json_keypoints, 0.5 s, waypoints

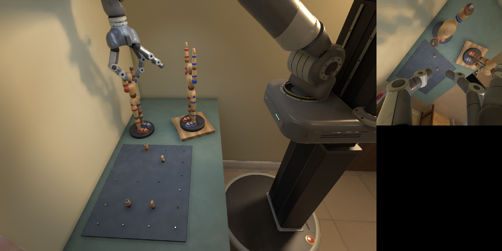R 688 -124 377, -2 3 -100, -79 -61 0, 30, tips 0 -28 175, 30 125 157, 0 25 177, -30 123 158. Base. Camera 432 597 692, 4 -77 -63, -100 -2 -4
{"arm": {"points": [690.6, -127.2, 496.5, 707.6, -108.7, 376.5, 668.2, -139.2, 376.6], "thumb": [0.0, -28.4, 175.4], "index": [30.3, 125.0, 156.7], "middle": [0.0, 24.8, 177.3], "ring": [-30.3, 123.3, 158.0]}, "base": [0.0, 0.0, 0.000]}

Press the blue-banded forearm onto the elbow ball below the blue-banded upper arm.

{"arm": {"points": [696.1, 27.7, 375.0, 708.6, 52.1, 255.4, 668.3, 20.8, 255.7], "thumb": [0.0, -28.6, 175.9], "index": [30.3, 125.3, 155.8], "middle": [0.0, 25.9, 178.2], "ring": [-30.3, 124.6, 156.7]}}
